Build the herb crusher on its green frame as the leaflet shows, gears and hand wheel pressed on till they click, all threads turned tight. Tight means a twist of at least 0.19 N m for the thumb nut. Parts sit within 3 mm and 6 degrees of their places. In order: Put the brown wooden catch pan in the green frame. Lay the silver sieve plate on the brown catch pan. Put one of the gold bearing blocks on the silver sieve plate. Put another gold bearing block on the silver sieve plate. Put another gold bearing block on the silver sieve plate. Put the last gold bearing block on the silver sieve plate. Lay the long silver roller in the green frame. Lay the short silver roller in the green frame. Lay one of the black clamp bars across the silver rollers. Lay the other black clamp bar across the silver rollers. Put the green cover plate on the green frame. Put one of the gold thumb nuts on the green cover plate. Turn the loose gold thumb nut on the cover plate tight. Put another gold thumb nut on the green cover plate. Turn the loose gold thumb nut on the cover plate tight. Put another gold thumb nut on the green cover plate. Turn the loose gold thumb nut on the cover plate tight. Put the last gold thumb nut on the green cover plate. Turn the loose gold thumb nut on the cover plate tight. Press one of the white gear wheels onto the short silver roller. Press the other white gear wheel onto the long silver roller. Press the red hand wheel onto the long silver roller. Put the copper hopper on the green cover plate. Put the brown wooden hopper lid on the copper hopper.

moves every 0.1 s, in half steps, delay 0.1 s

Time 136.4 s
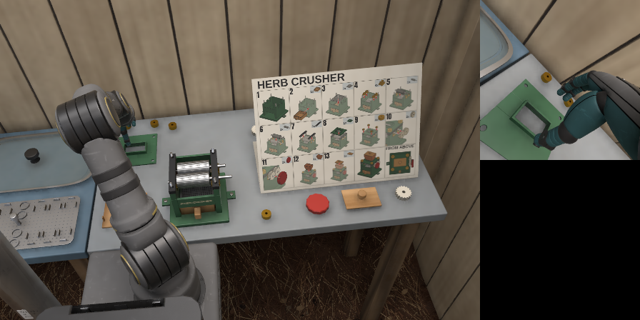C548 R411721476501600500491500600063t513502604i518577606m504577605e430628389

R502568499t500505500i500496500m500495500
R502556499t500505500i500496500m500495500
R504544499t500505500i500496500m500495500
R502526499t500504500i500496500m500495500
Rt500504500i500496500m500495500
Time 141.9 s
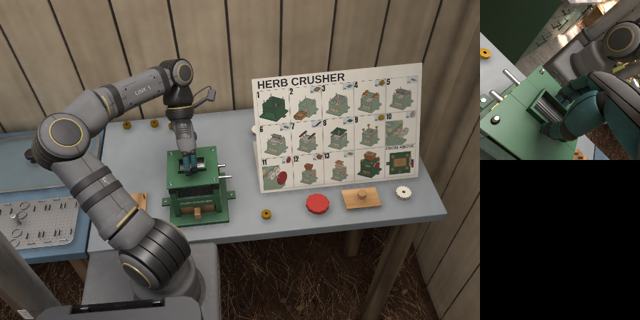C548 R461703430499600500509500400035t513515604i518562605m503562606e412642392

R503502503
R501502502
hold
hold
R502500499
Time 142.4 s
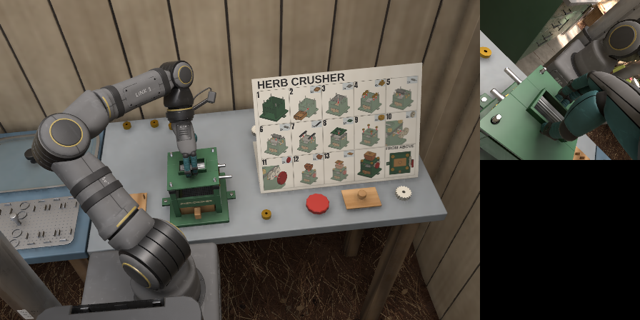C548 R461703430499600500509501400035t513515604i518562605m503562606e412643393

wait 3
Rt501516497i500490498m500494498
Rt500506499i500497499m500498499
Rt500499500i500501500m500501500
Rt500499500i500501500m500501500
Rt500498500i500502500m500502500
Rt500498500i500502500m500502500
Rt500495500i500506500m500506500
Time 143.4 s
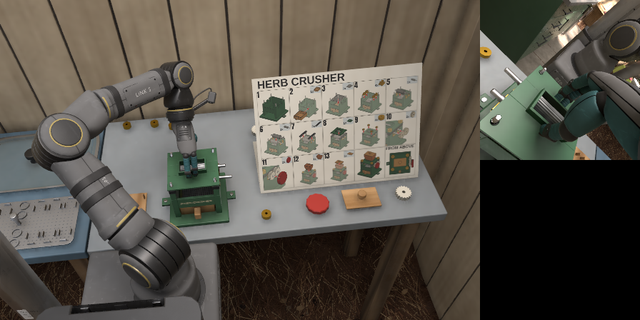C548 R461704430499600501509501400040t513512605i518564605m503565606e412643392

Rt500494500i500507500m500507500
Rt500496500
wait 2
R502502501
R502500501
R502484501
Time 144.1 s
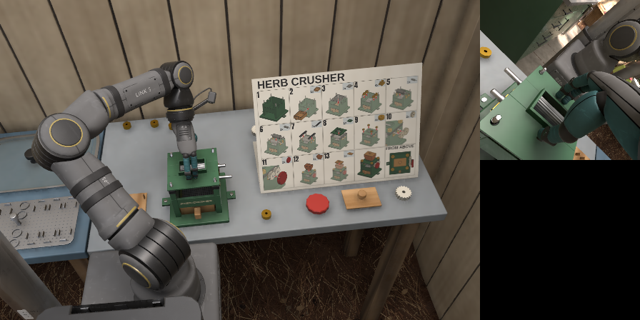C548 R461704430499600501509501400052t512507605i518571605m503572606e412643393

R501466502
R492454509500492500500
R482452522500478500500
R452464556500446500500e486504488
R425478592499414498500
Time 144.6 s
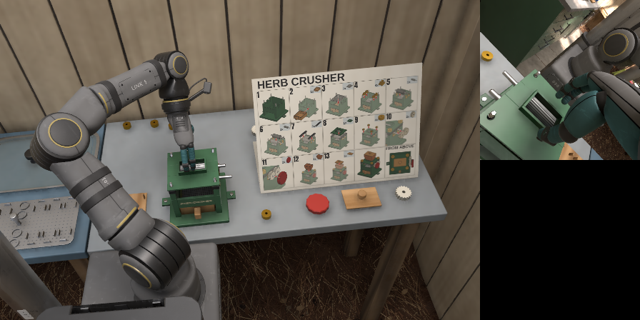C548 R458696433499600501520501402052t512507605i518571605m503572606e412641391

R401500616499390498500
R392518627499380498500
R391530629500378500500
R391540629501378502500
R391544629502380501500
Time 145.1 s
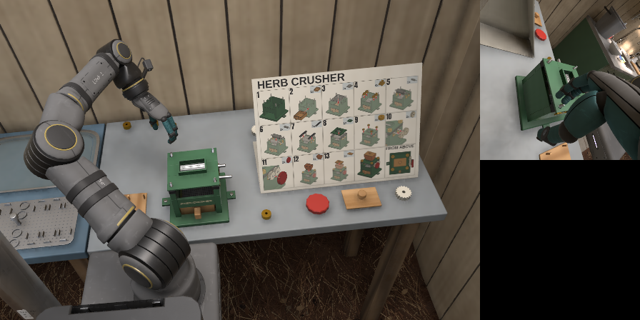C548 R435700460500600499589499455052t513507605i518571605m503572606e408647392

R392550627502380501500
R392552627502380501500
R394556626502380501500
R394558626502382501500
R397560623502384501500
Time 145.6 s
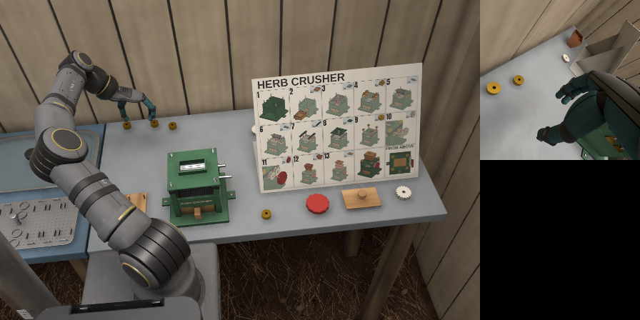C548 R413711486501600499593500536052t513507605i518571605m503572606e407656397

R410560609502398501500
R427556589502414501500
R455540558502444501500
hold
hold
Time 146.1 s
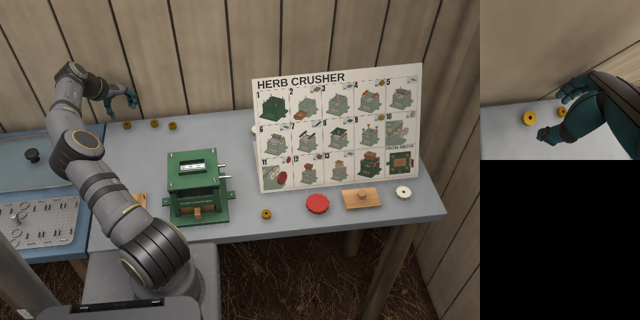C548 R401719500501600500567499574052t513507605i518571605m503572606e410664404

R501500504
hold
hold
hold
R502526501t500506500i500495500m500495500
R504552501499502502500
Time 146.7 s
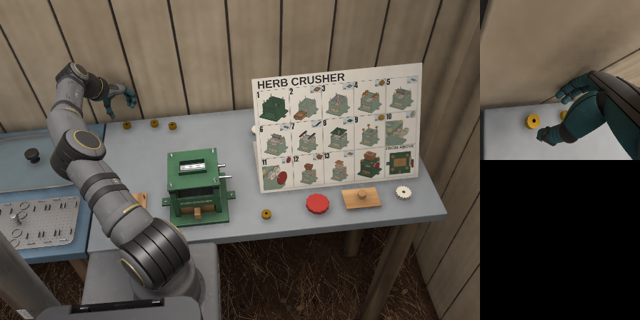C548 R401720500500600501566499575051t513508605i518570605m503571606e410664404

R504572501i500495500m500495500
R502570499t500504500i500495500m500494500
R502558499t500504500i500495500m500494500
R502544499t500504500i500495500m500494500
R502526499t500504500i500495500m500494500
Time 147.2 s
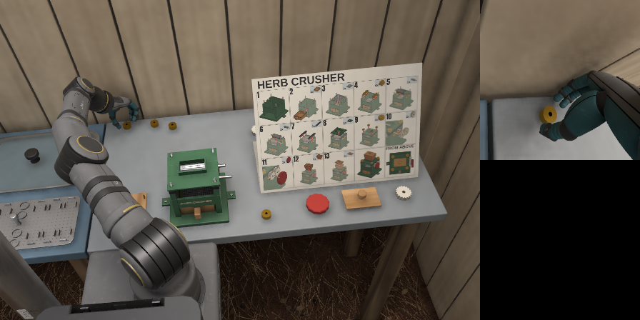C548 R401734500499600500567500574033t513515605i518562605m503561606e410670406

Rt500504500i500495500m500494500
Rt500505500i500495500m500494500
Rt500505500i500494500m500494500
Rt500505500i500494500m500494500
Rt500505500i500494500m500494500
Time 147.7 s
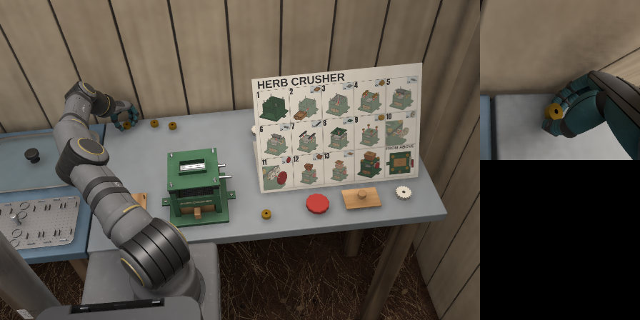C548 R401735500499600500567500574021t513521605i518555606m503553606e410671406

Rt500501500i500498500m500498499
Rt500507498i500496498m500497498
Rt501514496i500493497m500496497
Rt501519494i499490496m500495497
R509486495497488503500t501517495e490478486
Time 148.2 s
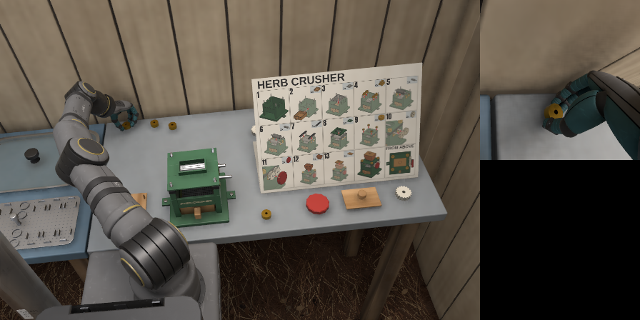C548 R401735500499600500567500574018t513522604i518553605m503552605e410671406

R519462482492468507500t501517495i499489497m501494498e489428472
R533444465485440511500
R548438444478414511500
R556442431478394509500
R558446424478382504500
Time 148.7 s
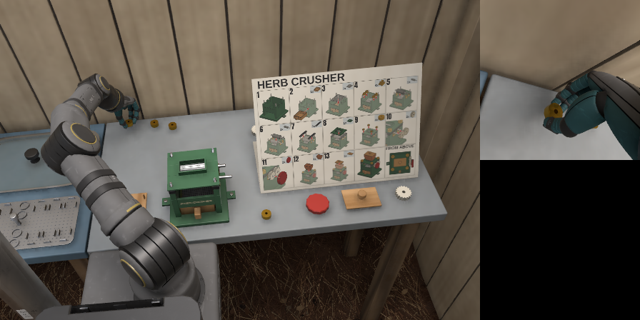C548 R409725491496599486523514596017t513523604i517553606m504551605e414649400

R557446420482378501500
R555446421485376500500
R557446420489376499500
R559446419493376498500
R559448419496376499500
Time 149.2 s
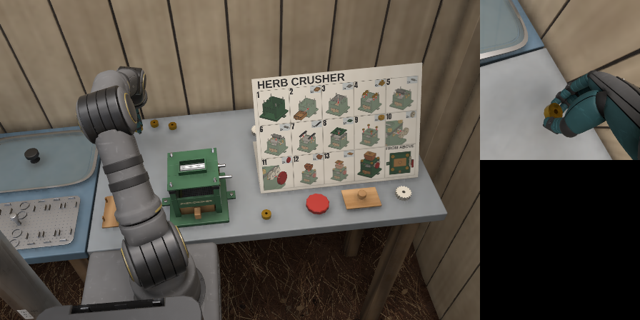C548 R419716476511598481449522583017t513523604i517553606m504551605e440628395

R561450419498376501500e567470472
R561452419499376502500
R563454418500376506500
R565456418498376509500
R565456418495376512500
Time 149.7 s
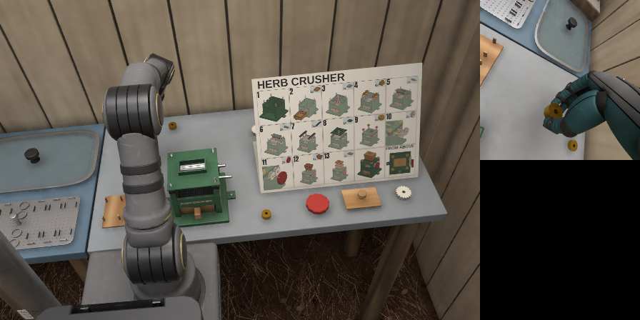C548 R433705458520598499402520506017t513523604i517553606m504551605e452623389

R566458420493376517500
R566458420489378520500
R563466426485386521500
R556476437483402520500
R542486454484426515500
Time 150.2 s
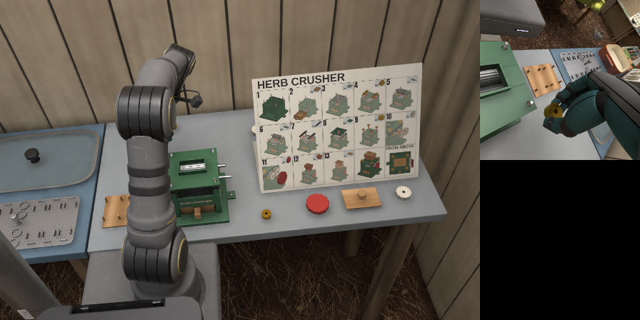C548 R444698443505600504427506432017t513523604i517553606m504551605e456622388

R525492474486458510500
hold
Rt501514496i500490496m500495498
Rt501511497i500492497m500496499
hold
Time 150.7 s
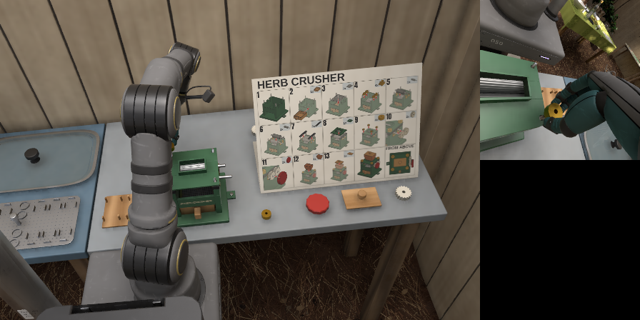C548 R446698440501600500436500424017t513523604i518553605m503551605e457624390

R502500501
R501508502497500497500
R501514504494500495500
R501520502
R501520502
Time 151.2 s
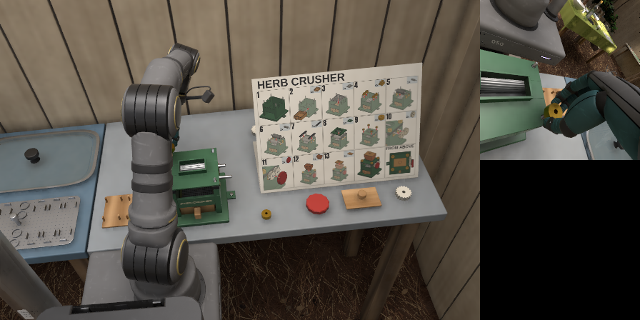C548 R446699441503600497436500424017t513522604i518553605m503551606e457625391

R502518501
R502516499
R502514499
R502512499
hold
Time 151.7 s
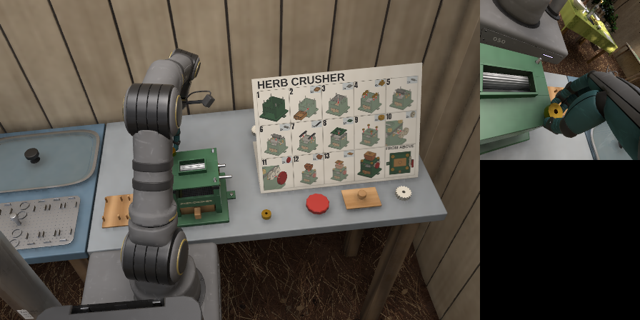C548 R446703441503600497436500424017t513522604i518553605m503551606e457625392

Rt501513497
Rt501514496i499490497
Rt501516496i499489497m500495498
Rt501517495
hold
R502502501500514500500
R502502501500540500500
R502502501500576500500
R502502501500612500500
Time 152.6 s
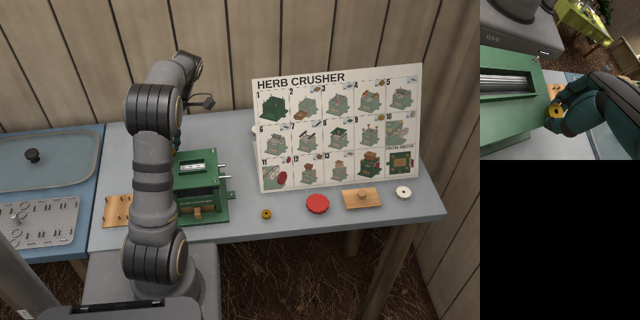C548 R446703441503600497423500436017t512523604i518553605m503551606e458624391

R503502503500636500500
R503502503501650502500
R503502503502656501500
R503502503502656501500
R505502503500656500500
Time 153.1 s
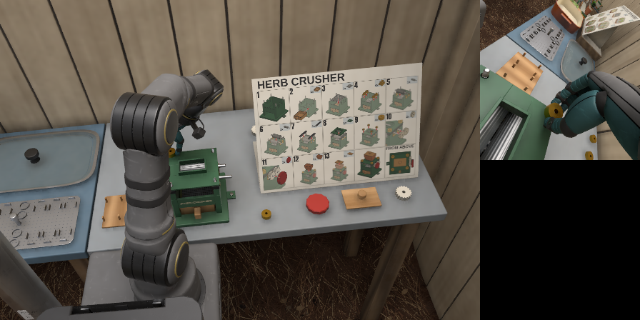C548 R446703441499600497405500531017t512523604i518553605m503551605e456616372

R504502501501656502500
R504502501501648502500
R504502501502632501500
R504502501502616499500
R502500501502606499500e429510451
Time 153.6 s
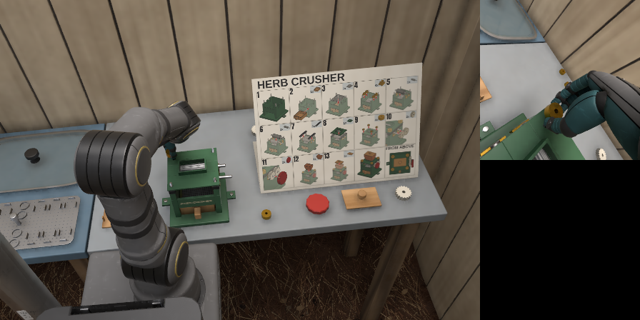C548 R447703441496600499474500596017t513523604i518553606m503551605e449615351

R502498501502602501500
R502500501502602501500
R502500501502608499500
R502500501499624498500
R502502501499640498500
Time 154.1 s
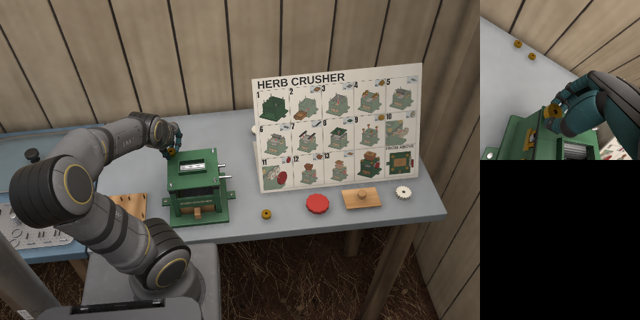C548 R447703441497600503555499584017t512523604i518553606m503551606e421623346

R502504499500652500500
R502504499500656500500
R502504499500656500500t503517495i499489496
R502504499500646500500e450600618
R502502499500624500500
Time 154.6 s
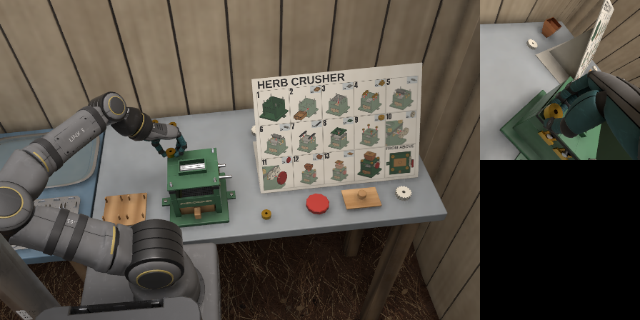C548 R447703441501600504600499502017t512522604i517552605m503551605e394650362

R500502500500592500500e500532584
R500502500501554502500
hold
R501500502501508502500
hold
